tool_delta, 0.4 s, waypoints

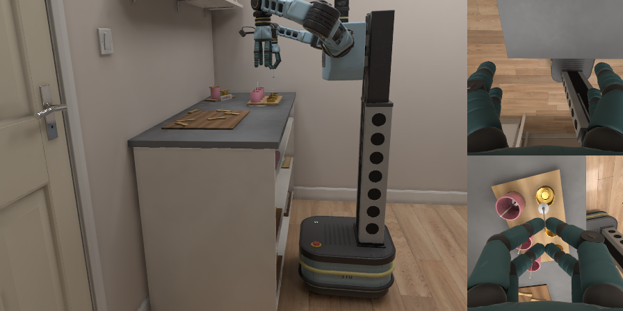R 232 146 2457, 0 100 0, 92 0 -39, 0, tips 18 -8 131, 19 8 131, -19 7 131, -19 -8 131. L 112 76 1565, 0 100 0, 20 0 98, 112, tips 19 66 131, 19 -66 131, -19 -66 131, -19 66 131. Base. Camera 1171, -1 27 96, 100 4 0

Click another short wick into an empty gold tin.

R498502559500500500500t500501500i500498499m500499500r500501500 L500500500 B500500500
